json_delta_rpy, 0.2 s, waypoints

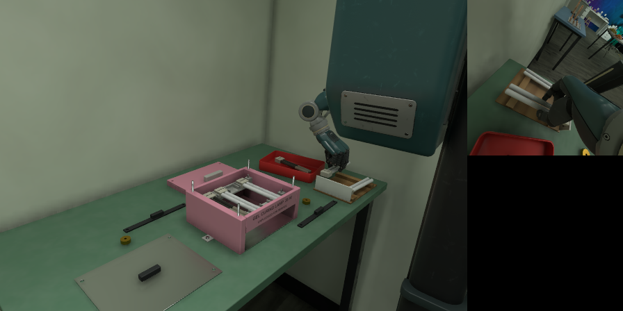R 306 -471 869, 2 -17 -98, -100 8 -4, 12, tips 15 28 124, 15 65 126, 7 45 62, -10 42 57, -21 39 53. Camera -114 592 1322, 60 -71 -36, -76 -65 3

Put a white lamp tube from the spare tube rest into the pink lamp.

{"arm": {"position": {"x": 3.2, "y": 11.9, "z": 17.1}, "rotation": {"roll": 0.0, "pitch": 0.1, "yaw": -5.5}, "grip": 0.00, "thumb": {"thumb_x": 0.9, "thumb_y": 9.5, "thumb_z": -2.2}, "index": {"index_x": 1.1, "index_y": -8.8, "index_z": -2.1}, "middle": {"middle_x": 0.0, "middle_y": 0.0, "middle_z": -0.1}, "ring": {"ring_x": -0.2, "ring_y": 0.2, "ring_z": -0.6}, "little": {"little_x": 0.6, "little_y": -0.1, "little_z": 0.4}}}
